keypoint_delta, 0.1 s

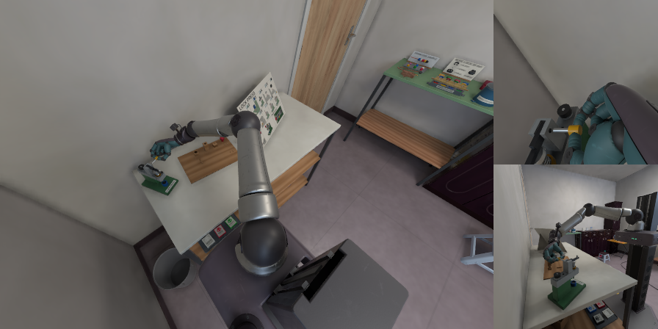R -427 665 521, -38 50 -78, -90 0 44, 1, tips 17 35 106, 18 57 108, 7 45 63, -10 43 56, -22 42 51. Base. Camera 806, 0 80 60, 100 0 0

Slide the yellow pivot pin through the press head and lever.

R500501495495499502503499498t503521486i505479484m500499501r500500500l500500500 B500500500
